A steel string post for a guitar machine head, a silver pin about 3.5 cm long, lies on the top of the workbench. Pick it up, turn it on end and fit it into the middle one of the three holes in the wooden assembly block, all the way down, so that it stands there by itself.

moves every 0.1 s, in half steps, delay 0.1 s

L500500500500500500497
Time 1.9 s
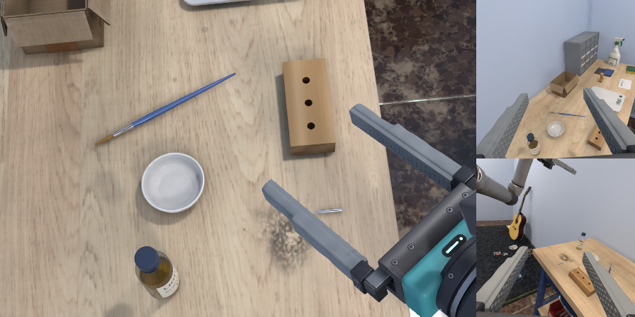C567 R577675400446517417416489553080e661697422 L504641311436528571574501567080e561686251

L503516510498498494500
L506538521497492488495
L510566530493488481500
L514588536491484473494
L514600536490480472500
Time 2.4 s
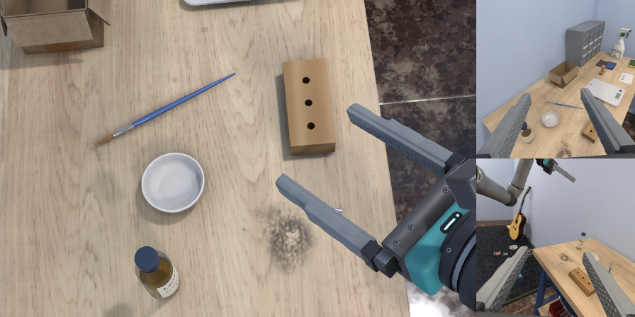C567 R577675400446517417416490553080e661697422 L506651316435538566570496572068e562688251

L513604532491480473495
L514606529489478474500
L514606527488478472495
L511604526491478473500
L511604524491476475494
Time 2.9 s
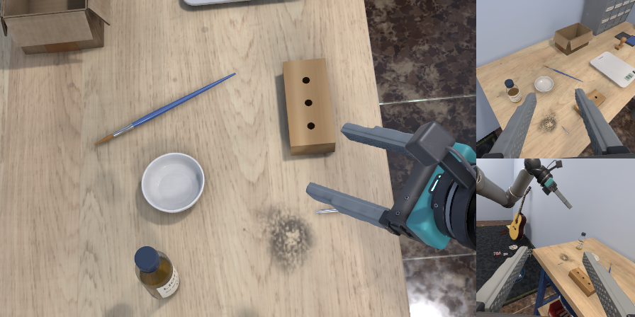C567 R577675400446517417416490553080e661697422 L510680325436560547551487585056e565690250

L512604524489474476500
L511604524489474476495
L508606523490474478500
L510608520488474478500e487538551
L510608520488474478500e489538553
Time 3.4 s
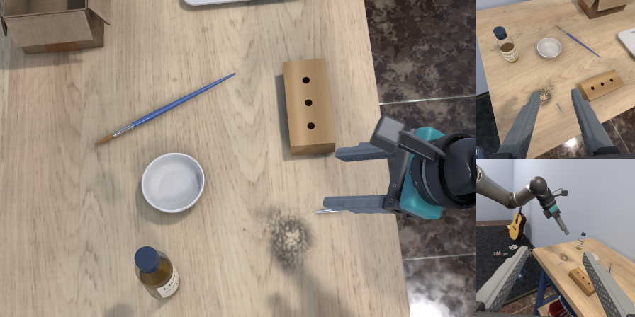C567 R577675400446517417416490553080e661697422 L513710331442577525525488596045e561690255

L508610521488474478500e489528551
L504604515489474482500e487516545
L502598514490476484500e484506540
L498582509490480486500e483500536
L497560505491484490500e491506529
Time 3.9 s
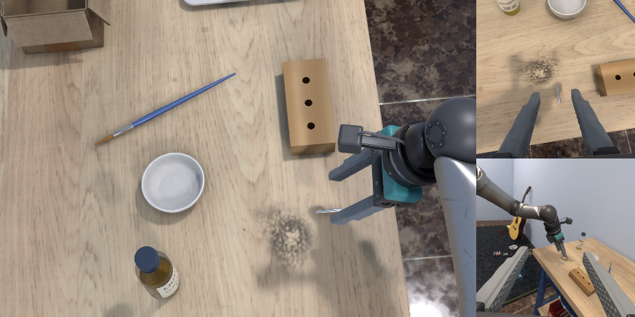C567 R577675400446517417416490553080e661697422 L514738336453588503500497600045e557697268

L498538501495490495500e497508519
hold
L500502500
hold
L500500500500500500494
L501502502
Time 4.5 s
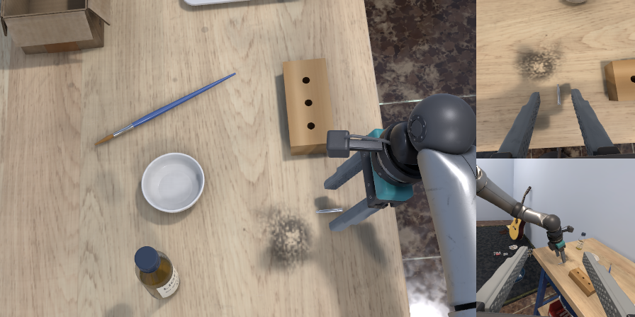C567 R577675400446517417416490553080e661697422 L513745336456590497494500600045e556698273

L503506503501500498488
L505508505
L505508503500502500494
L503510503
L503510503500502500493
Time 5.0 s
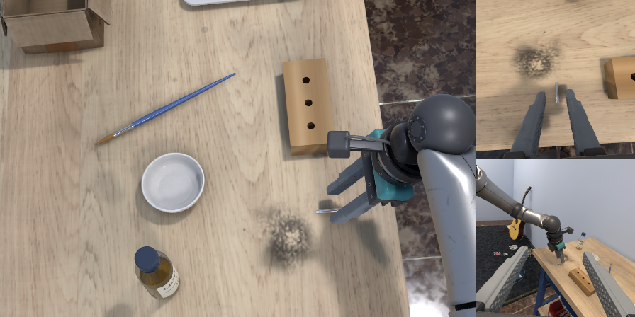C567 R577675400446517417416490553080e660698422 L514746337457590497494500600027e556699273

L503510503
L502510501500500500497
L502510499
L500510500
L500508500
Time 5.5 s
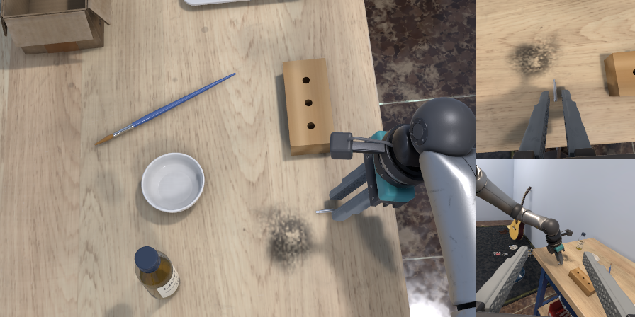C567 R577675400446517417416490553080e660698422 L515749337457590498495500600017e557700273

L500508500
L500508500
L500508500
L500508500
L500506500
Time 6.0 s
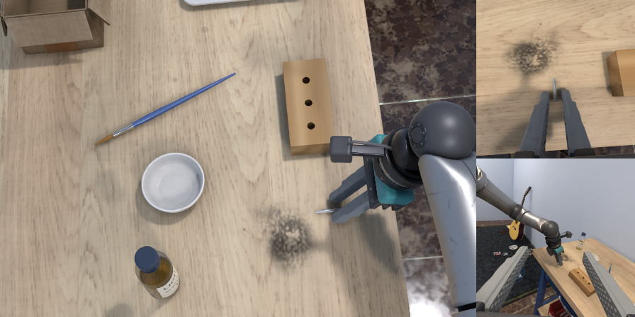C567 R577675400446517417416490553080e661698422 L515751337457590498495500600017e557701273

L500506500
L500500500
hold
hold
hold
hold
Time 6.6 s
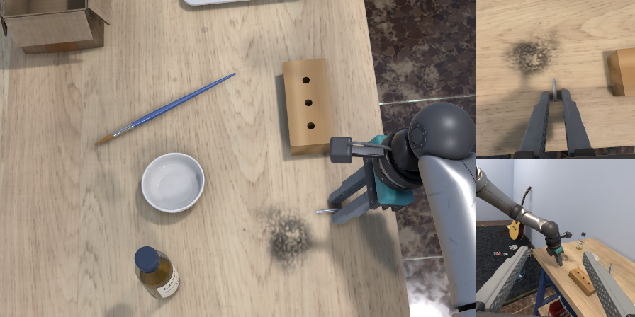C567 R577675400446517417416490553080e661698422 L515752337457590498495500600017e557701274

hold
L500500500500500500483
hold
hold
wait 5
L500486506508494500500
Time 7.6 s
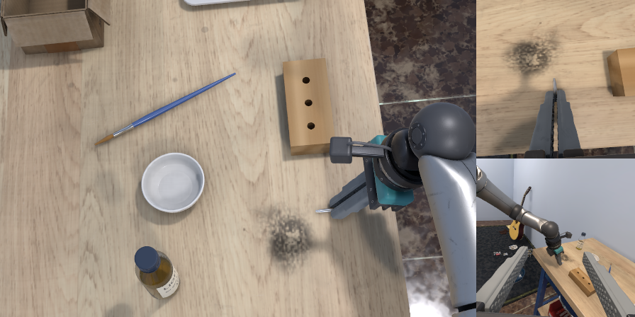C567 R577675400446517417416490553080e661698422 L515752337457590498495500600004e557701273

L498472515519482503500
L498462530542462503500
L497460544563444504500
L494460553574436499500
L493462558577436494500
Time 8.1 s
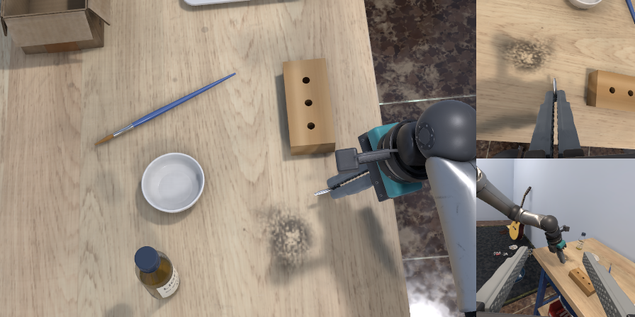C567 R577675400446517417416490553080e661698422 L514744344453588513468470590004e560703272

L493468558577440488500
L491472558578442481500
L490476554578446475500
L489480553581448470500
L488486549580452464500
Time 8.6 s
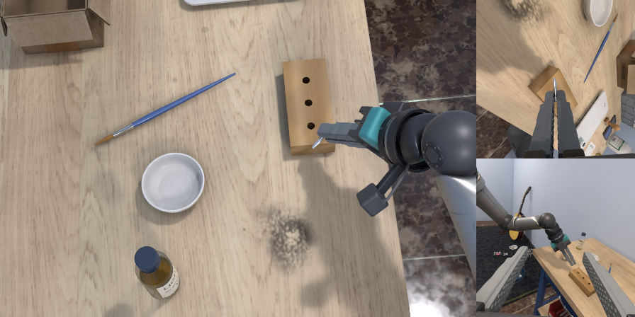C567 R577675400446517417416490553080e660698422 L512735359449573545425436519004e571716277

L488492547578456460500
L488500540572464460500e553532542
L488504534566470460500e543522536
L488510524555478465500
L491512515538486473500
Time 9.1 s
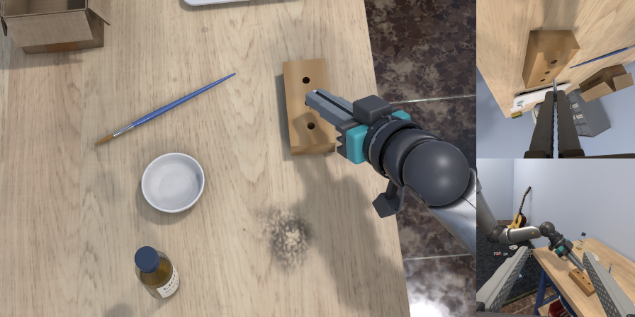C567 R577675400446517417416490553080e660698422 L508734371450551570414480453004e587726289

L496506507521494486500
L499500502505498497500
hold
hold
L500502500
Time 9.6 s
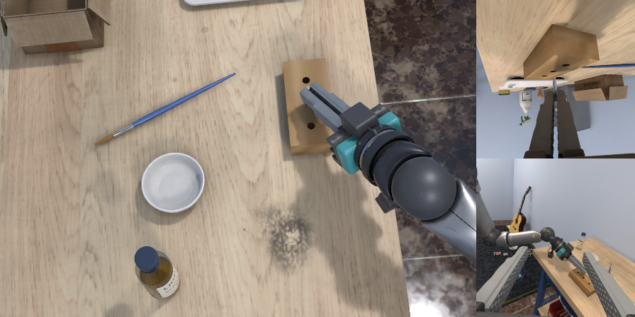C567 R577675400446517417416490553080e661697422 L507735373450544575417500445004e590727292

L501504502
L501508502500502500500
L499510502
L499512502
L501510502
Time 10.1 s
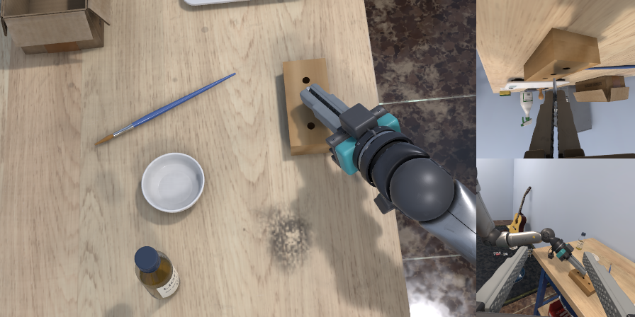C567 R577675400446517417416490553080e661697422 L507737373451544575416500446004e590727292

L502512499
L500512500
L500510500
L500510500
L500512500
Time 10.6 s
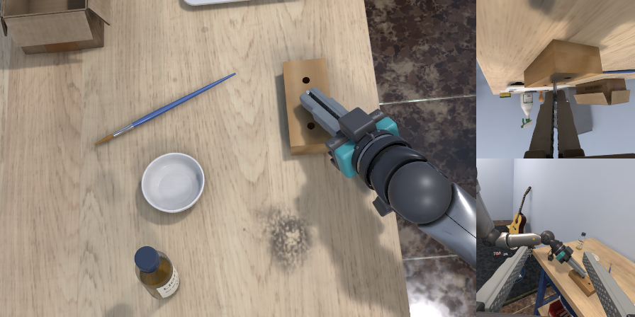C567 R577675400446517417416490553080e661697422 L507740373451544575416500446004e590727291

L500512500
L500510500
L500508500
L500506500
L500506500
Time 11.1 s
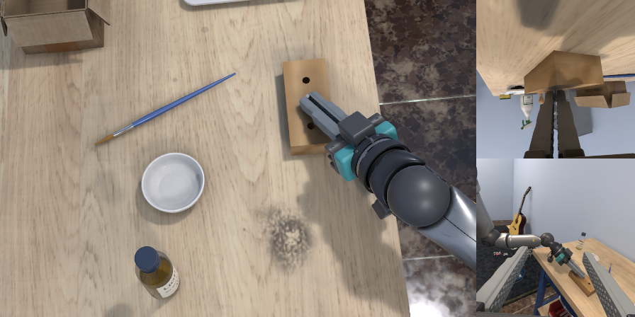C567 R577675400446517417416490553080e661697422 L507743373451544575416500446004e591728291

hold
L500500500
hold
hold
hold
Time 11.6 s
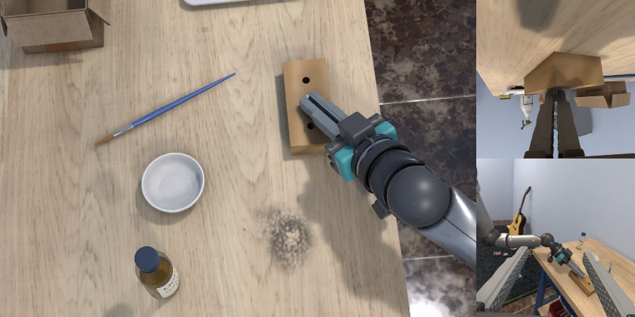C567 R577675400446517417416490553080e661698422 L507743373451544575416500446004e591728291

hold
hold
L500500500500500500512
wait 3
L501496498500500500517
L508484490
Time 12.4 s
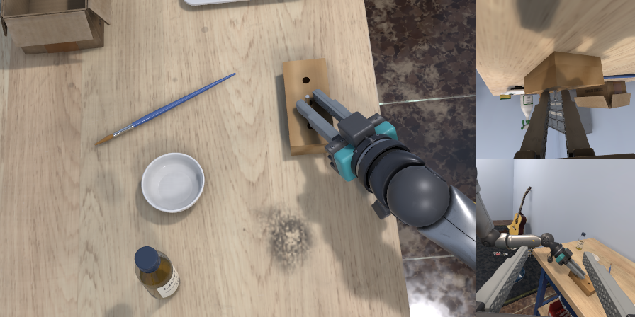C567 R577675400446517417416490553080e661697422 L507743373451544575416500446016e591728292

L513468480500500500535
L519456472
L522450465501500502538
L525450462e522506490
L523454463e522504496
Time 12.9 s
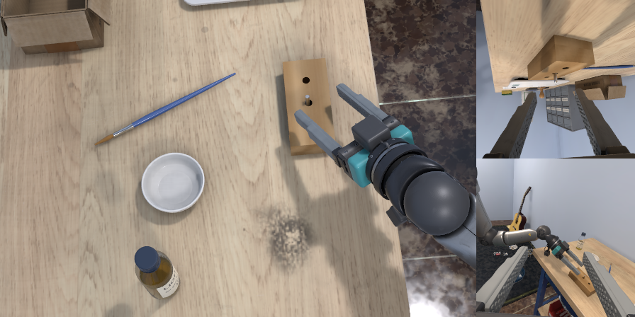C567 R577675400446517417416490553080e661697422 L511734367451543575416500445060e593728287

L520466474
L512478482
L504490491
hold
hold
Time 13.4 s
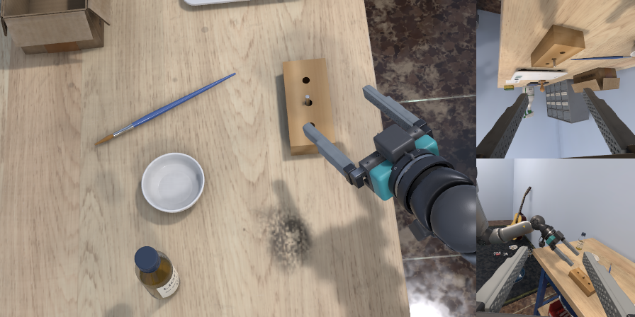C567 R577675400446517417416490553080e661697422 L515725361451543575416500445080e597728285

hold
hold
hold
hold
hold
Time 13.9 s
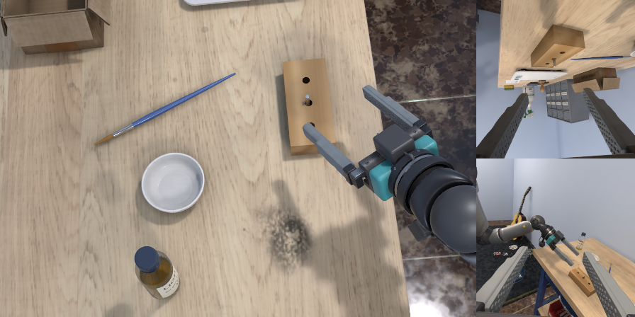C567 R577675400446517417416490553080e661697422 L515725361451543576416500446080e597728285

hold
hold
hold
hold
hold
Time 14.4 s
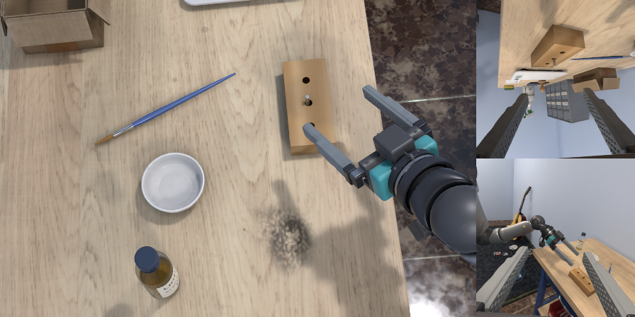C567 R577675400446517417416490553080e661697422 L515725361451543576416500446080e597728285

done
